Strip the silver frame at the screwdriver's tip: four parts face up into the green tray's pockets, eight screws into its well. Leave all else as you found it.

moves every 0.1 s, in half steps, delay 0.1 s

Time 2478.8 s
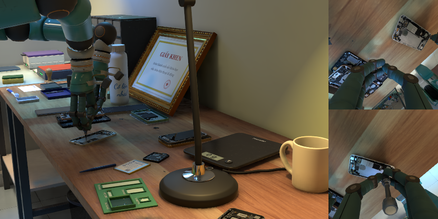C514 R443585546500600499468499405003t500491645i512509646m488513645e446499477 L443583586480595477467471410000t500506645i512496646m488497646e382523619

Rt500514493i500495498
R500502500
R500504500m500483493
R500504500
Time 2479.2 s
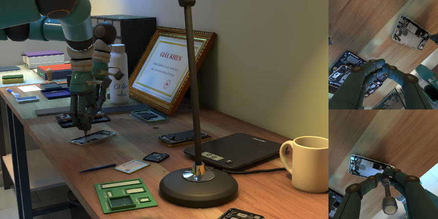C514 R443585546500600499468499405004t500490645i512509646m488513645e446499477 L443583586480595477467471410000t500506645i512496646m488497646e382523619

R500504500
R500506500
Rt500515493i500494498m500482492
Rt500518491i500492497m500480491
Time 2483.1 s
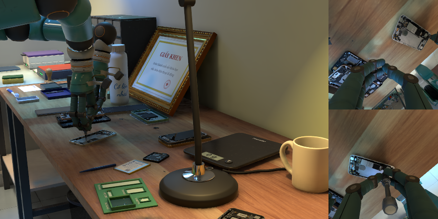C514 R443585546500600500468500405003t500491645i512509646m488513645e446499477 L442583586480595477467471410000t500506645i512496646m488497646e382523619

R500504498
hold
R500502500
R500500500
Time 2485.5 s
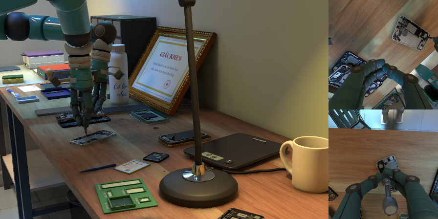C514 R442583544500600499464501593003t500491645i512509646m488513645e443490478 L443583586480595477467471410000t500506645i512496646m488497646e382523619

R498498502502602500500e493482507
R498498502502582500500
R498500500500544500500
Rt500519490i500491496m500479490
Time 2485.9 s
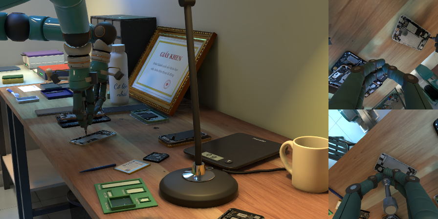C514 R442583545500600500520500598003t500491645i512509646m488513645e442487479 L442583586480595477467471410000t500506645i512496646m488497646e382523619

Rt500514493i500495498m500482492
hold
R500500500500500500500
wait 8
R500498502500544500500
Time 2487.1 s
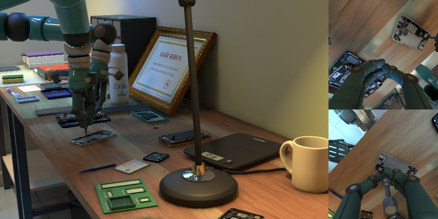C514 R442583545500600500520500598004t500490645i512509646m488513646e442487480 L443583586480595477467471410000t500506645i512496646m488497646e382523619

R501498504502588500500e494486511
R499500504502606500500t500515492i500494497
R499500504500608500500t500518491i500492497m500480491e492484513
R500500502500608502500t500520490i500490496m500479490e490482516
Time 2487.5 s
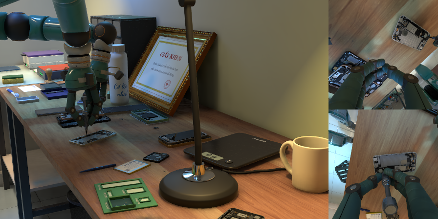C514 R442583545500600500573500569004t500490645i512509646m488513646e441485481 L443583586480595477467471410000t500506645i512496646m488497646e382523619

R503498504502606500500t500521489i500489495m500478489
R503498504502606500500
R502500502500608500500e488482516
R502498502500608500500
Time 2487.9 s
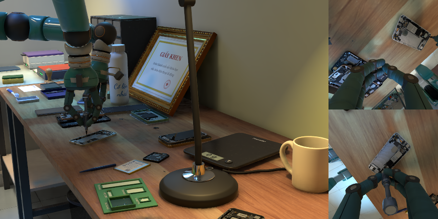C514 R442583546500600500600500497003t500491645i512509646m488513645e440482484 L443583586480595477467471410000t500506645i512496646m488497646e382523619

R503498504502606500500
R502500502502606500500e495492507
R504502499502600500500
R502506498500564500500
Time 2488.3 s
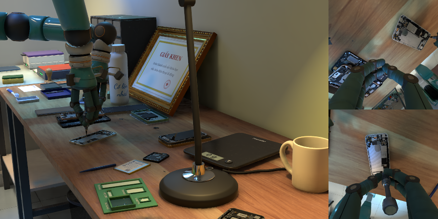C514 R443583546500600500562500422003t500491645i512509646m488513645e437478487 L443583586480595477467471410000t500506645i512496646m488497646e382523619

R498508498500524500500
R496510499t500518491i500492497m500479491
R498510498t500514493i500495498m500482492
R500508500
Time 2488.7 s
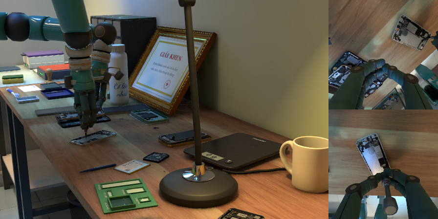C514 R442585546500600500553500415003t500491645i512509646m488513646e437479488 L443583586480595477467471410000t500506645i512496646m488497646e382523619

hold
R500502500
R500502500
hold
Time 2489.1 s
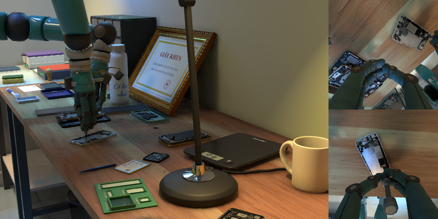C514 R442586546500600500553500415004t500490645i512509646m488513646e437479488 L443583586480595477467471410000t500506645i512496646m488497646e382523619

R500502500
hold
hold
Rt500516492i500493497m500481491
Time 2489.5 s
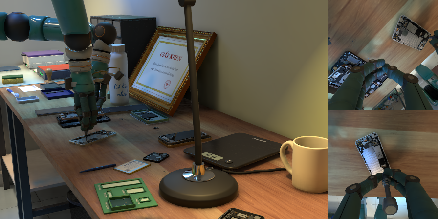C514 R442586546500600500553500415004t500490645i512509646m488513646e437479488 L443583586480595477467471410000t500506645i512496646m488497646e382523619

Rt500518491i500491497m500479491
Rt500520489i500490495m500478489
hold
hold
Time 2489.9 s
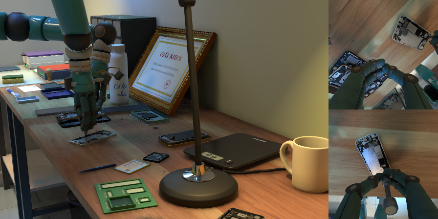C514 R442586546500600500553500415003t500491645i512509646m488513645e437479488 L442583586480595477467471410000t500506645i512496646m488497646e382523619

Rt500516493i500494498m500481492
Rt500515493m500482492
Rt500517491i500493497m500480491
Rt500520490i500490496m500479490
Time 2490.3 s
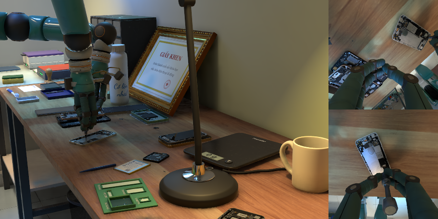C514 R442586546500600500553500415004t500490645i512509646m488513645e437479488 L442583586480595477467471410000t500506645i512496646m488497646e382523619

Rt500521489m500478490
R500498500
R500494500m500478489
R502494500t500519490m500478490
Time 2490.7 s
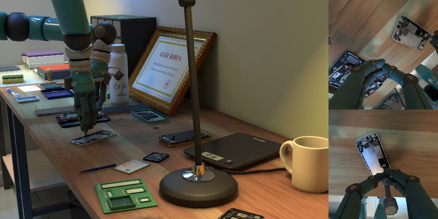C514 R442585546500600500553500415003t500491645i512509646m488513646e437479488 L443583586480595477467471410000t500506645i512496646m488497646e382523619

Rt500514493i500495498m500482492
hold
R500502500
R500504500
R500506500
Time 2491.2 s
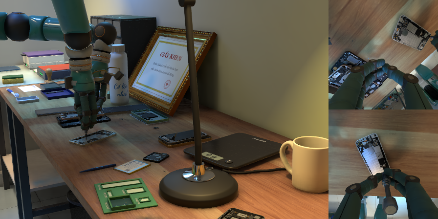C514 R442585546500600500553500415004t500490645i512509646m488513646e437479488 L443583586480595477467471410000t500506645i512496646m488497646e382523619

hold
R500504500
hold
Rt500515493i500494498
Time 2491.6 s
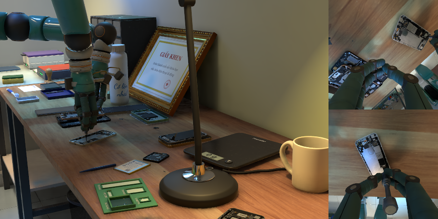C514 R442586546500600500553500415004t500490645i512509646m488513646e438479488 L442583586480595477467471410000t500506645i512496646m488497646e382523619

Rt500517491i500492497m500480491
Rt500520490i500490496m500478490
Rt500521489i500489495m500478489
hold
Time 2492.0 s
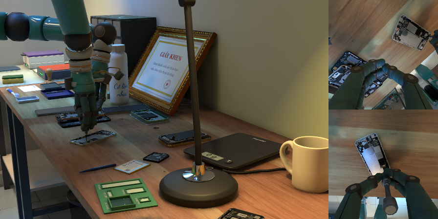C514 R442586546500600500553500415003t500491645i512509646m488513646e438479488 L442583586480595477467471410000t500506645i512496646m488497646e382523619

Rt500520489
hold
hold
hold
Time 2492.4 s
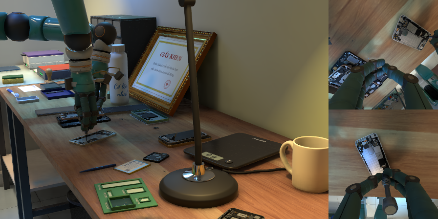C514 R442586546500600500553500415003t500491645i512509646m488513645e438479488 L442583586480595477467471410000t500506645i512496646m488497646e382523619

hold
hold
hold
hold
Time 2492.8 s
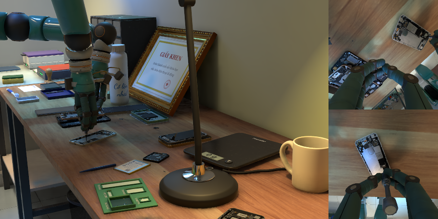C514 R442586546500600500553500415003t500491645i512509646m488513645e438479488 L442583586480595477467471410000t500506645i512496646m488497646e382523619

R498504500500472500500
R498504500498440500500
R498504500498418500500e509516492
R498504498498404500500
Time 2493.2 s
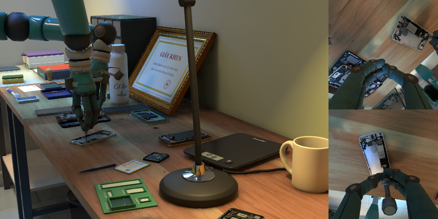C514 R442586546500600500570500428003t500491645i512509646m488513645e438481487 L442583586480595477467471410000t500506645i512496646m488497646e382523619

R496504499500398500500
R497504496500398500500e510518486
R497504496498398500500
R497504496498396500500
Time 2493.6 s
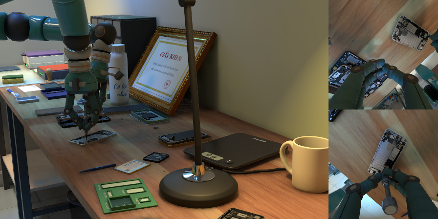C514 R442586546500600500600500501003t500491645i512509646m488513645e441485484 L442583586480595477467471410000t500506645i512496646m488497646e382523619

R499504494498396500500e508514487
R499504494498404500500
R499504496500440500500
R500504498500476502500
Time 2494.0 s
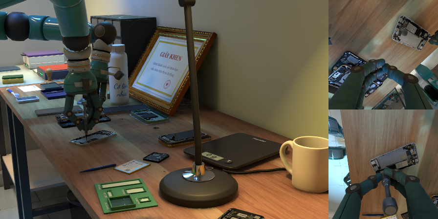C514 R441585545500600500576500565003t500491645i512509646m488513645e442488481 L443583586480595477467471410000t500506645i512496646m488497646e382523619

hold
hold
hold
hold
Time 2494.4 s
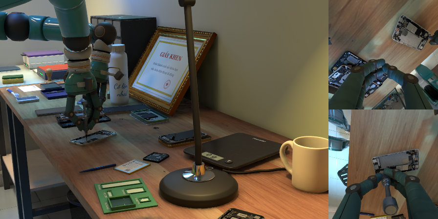C514 R441585545500600500572500569003t500491645i512509646m488513645e442488481 L442583586480595477467471410000t500506645i512496646m488497646e382523619

hold
hold
hold
hold
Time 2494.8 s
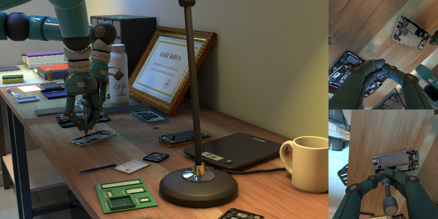C514 R441585545500600500572500569003t500491645i512509646m488513645e442488481 L442583586480595477467471410000t500506645i512496646m488497646e382523619

hold
hold
hold
hold
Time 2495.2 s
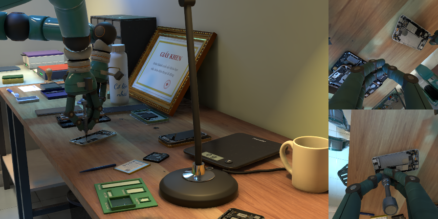C514 R441585545500600500572500569003t500491645i512509646m488513645e442488481 L442583586480595477467471410000t500506645i512496646m488497646e382523619

R500504498500472500500
R499504496498440500500e503506493
R501504496498414500500
R501504496498402500500e505514493
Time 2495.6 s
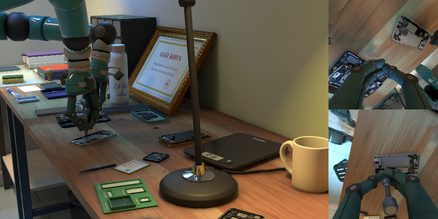C514 R441585545500600500550500587003t500491645i512509646m488513645e443489480 L442583586480595477467471410000t500506645i512496646m488497646e382523619

R501504496500396500500
R501504496500394500500e505512491
R504504497498394500500
R504504497498396500500
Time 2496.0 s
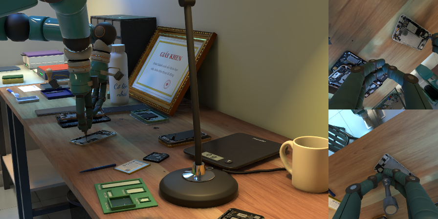C514 R442585544500600500486500599003t500491645i512509646m488513645e444491478 L442583586480595477467471410000t500506645i512496646m488497646e382523619

R504504497498396500500e503510495
R504504499498404500500
R502504500500438500500
R500504498500476500500
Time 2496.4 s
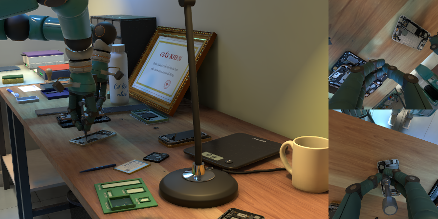C514 R443585544500600500419500558003t500491645i512509646m488513645e445494477 L443583586480595477467471410000t500506645i512496646m488497646e382522619

hold
hold
R500504500
hold
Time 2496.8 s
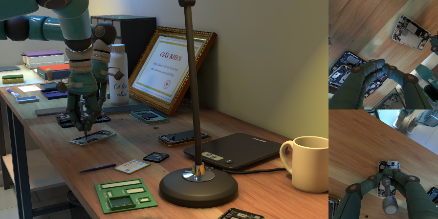C514 R443585544500600500416500554003t500491645i512509646m488513645e445494477 L442583586480595477467471410000t500506645i512496646m488497646e382523619

hold
hold
hold
hold
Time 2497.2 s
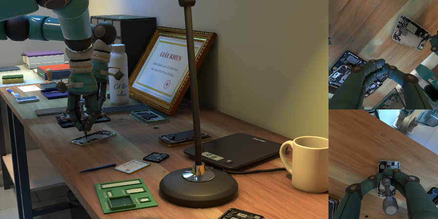C514 R443585544500600500416500554003t500491645i512509646m488513645e445494477 L442583586480595477467471410000t500506645i512496646m488497646e382522619

hold
hold
hold
R500498498
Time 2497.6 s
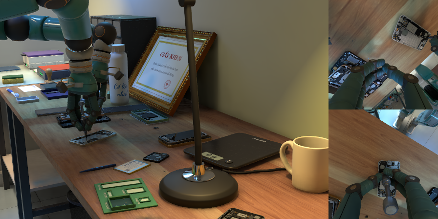C514 R443585544500600500416500554003t500491645i512509646m488513645e445494477 L442583586480595477467471410000t500506645i512496646m488497646e382522619

R498494498
Rt500518491i500492497m500479491
Rt500514493i500496498m500483492
R498500500
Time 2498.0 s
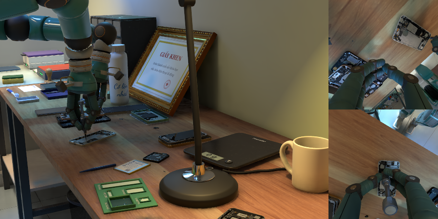C514 R443585544500600500416500555003t500491645i512509646m488513645e445494477 L443583586480595477467471410000t500506645i512496646m488497646e382523619

R500502500i500495498m500482492
R500504500
R500506500
hold
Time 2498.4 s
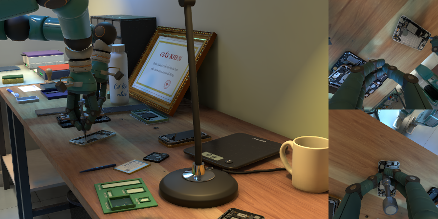C514 R442585544500600500416500555004t500491645i512509646m488513646e445494477 L443583586480595477467471410000t500506645i512496646m488497646e382522619

R500504500
Rt500516492i500493497m500481491
Rt500519490i500491496m500479490
Rt500521489i500490496m500477489
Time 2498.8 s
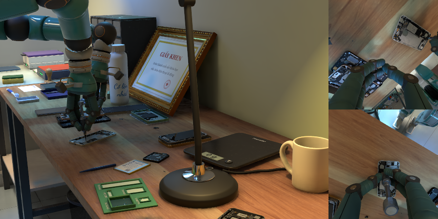C514 R442585544500600500416500555003t500491645i512509646m488513645e445494477 L442583586480595477467471410000t500506645i512496646m488497646e382522619

hold
hold
hold
hold
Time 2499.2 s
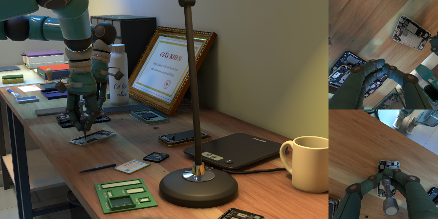C514 R442585544500600500416500555003t500491645i512509646m488513645e445494477 L442583586480595477467471410000t500506645i512496646m488497646e382523619

hold
hold
hold
hold
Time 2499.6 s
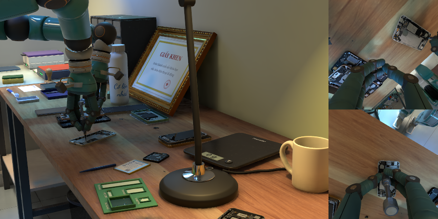C514 R442585544500600500416500555003t500491645i512509646m488513645e445494477 L442583586480595477467471410000t500506645i512496646m488497646e382523619

hold
hold
hold
R500504500500470500500
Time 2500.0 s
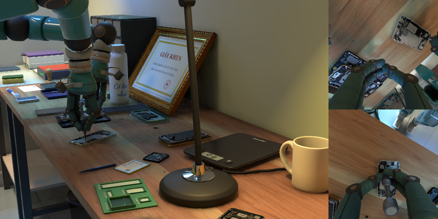C514 R442585544500600500416500555003t500491645i512509646m488513645e445494477 L442583586480595477467471410000t500506645i512496646m488497646e382523619

R502504500500438500500e502508500
R504504501498414500500
R504504501498400500500e502510502
R502504502498394500500
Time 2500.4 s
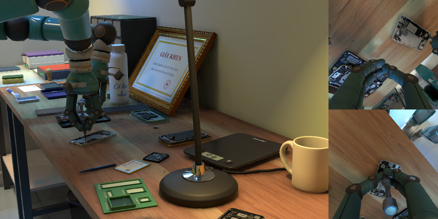C514 R443585544500600500401500510003t500491645i512509646m488513645e445496476 L442583586480595477467471410000t500506645i512496646m488497646e382523619

R502504502500394500500e502508500
R503504504500394500500
R503504504500392500500
R500506502500392500500e502512502
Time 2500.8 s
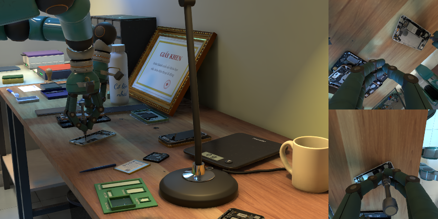C514 R443585545500600500422500438003t500491645i512509646m488513645e446498476 L442583586480595477467471410000t500506645i512496646m488497646e382523619

R500504502500400500500
R500504502500438498500
R500506500500476498500
hold
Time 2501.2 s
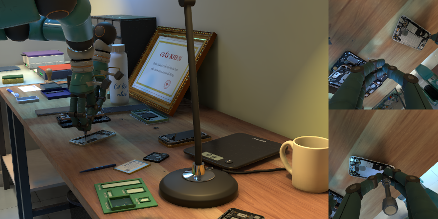C514 R443585546500600500468500405003t500491645i512509646m488513645e446499476 L442583586480595477467471410000t500506645i512496646m488497646e382523619

hold
hold
hold
hold
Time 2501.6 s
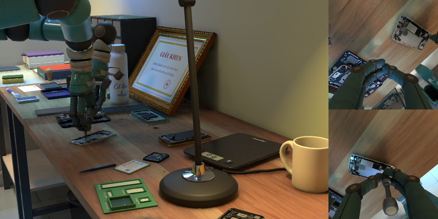C514 R443585545500600500468500405003t500491645i512509646m488513645e446499476 L442583586480595477467471410000t500506645i512496646m488497646e382523619

hold
hold
hold
hold
hold
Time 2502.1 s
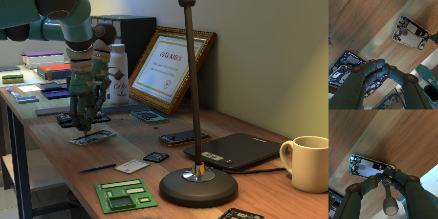C514 R443585545500600500468500405003t500491645i512509646m488513645e446499476 L442583586480595477467471410000t500506645i512496646m488497646e382523619

hold
R502500500
R502494500
hold
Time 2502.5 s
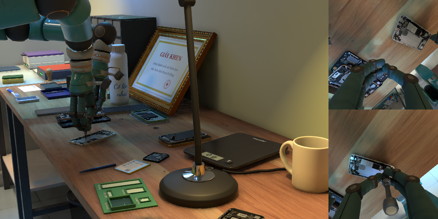C514 R443585545500600500469500405003t500491645i512509646m488513645e446499476 L442583586480595477467471410000t500506645i512496646m488497646e382523619

Rt500515492i500495498m500481491
R500500500t500514493i500496499m500482492
R500502500
R500504500
